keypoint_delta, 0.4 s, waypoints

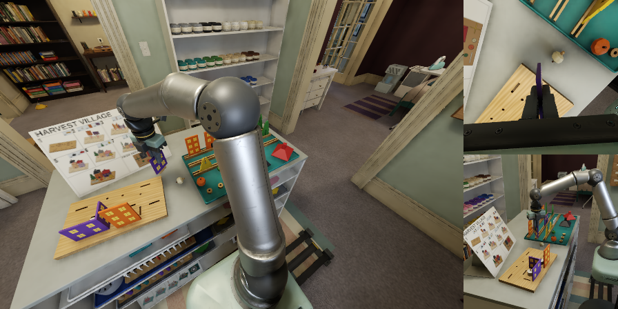R -294 437 429, 0 100 0, 94 0 -35, 5. Base. Head -29 44. Camera 599, 0 69 72, 100 0 0

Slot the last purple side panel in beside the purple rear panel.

R388480407503499491496499508
